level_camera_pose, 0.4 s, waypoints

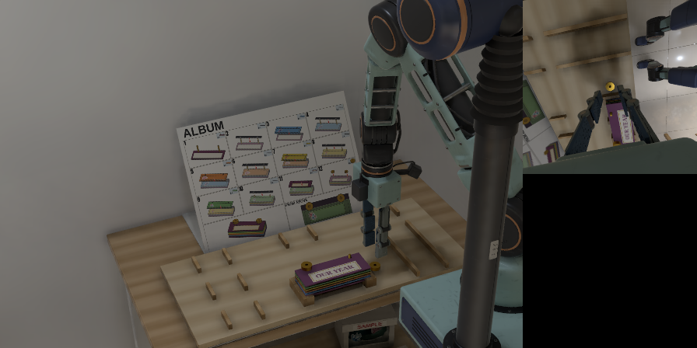R 190 1122 1501, 0 100 0, 44 0 -90, 36. Base. Camera 1214, -3 53 85, 100 5 0
R547781625500600500544500410036 B500500500

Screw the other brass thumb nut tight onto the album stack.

R547793625500600500551499414036
